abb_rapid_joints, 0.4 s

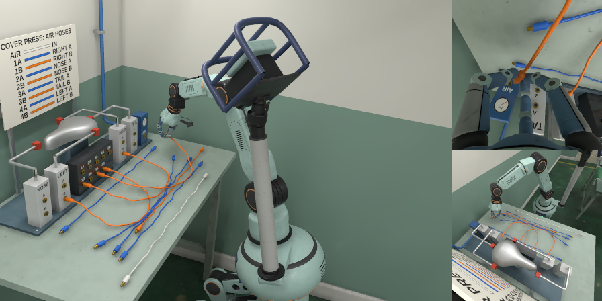R joints 34 14 89 14 46 -107, 508 -303 110, 33 -15 -93, 38 92 -2, 7, tips 0 -24 145, 2 0 145, -7 1 147. Torso joints 84. Base. Camera -206 1296 919, 23 -87 -44, -95 -30 10
MoveAbsJ [33.9,14.2,88.5,13.5,46.1,-107.4], vmax, fine, tool0;
g_MoveTo 6.5;
Set_thumb [0.0,-24.2,145.3];
Set_index [2.3,0.3,144.6];
Set_middle [-7.2,0.9,147.4];
Set_torso [84.1];
Set_base [0.0,0.0,0.0];

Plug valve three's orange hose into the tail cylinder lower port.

MoveAbsJ [30.0,19.9,83.2,19.8,47.3,-124.5], vmax, fine, tool0;
g_MoveTo 19.9;
Set_thumb [0.0,-7.7,138.1];
Set_index [-18.9,-10.6,127.5];
Set_middle [21.0,-12.2,126.2];
